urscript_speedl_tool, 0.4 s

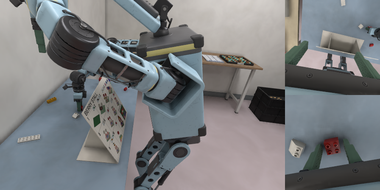R -347 662 995, -1 100 0, -15 0 99, 49. L -316 180 658, 0 100 0, 1 0 100, 110. Base. Camera 681, 5 47 88, 100 -9 0

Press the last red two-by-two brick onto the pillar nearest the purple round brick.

speedl(in_tool([0.000, 0.000, -0.002, 0.00, 0.00, 0.00]), a=5) # right
rq_move(235) # right
speedl(in_tool([0.000, 0.000, 0.000, 0.00, 0.00, 0.00]), a=5) # left
rq_move(0) # left
set_base([0.000, 0.000, 0.000])
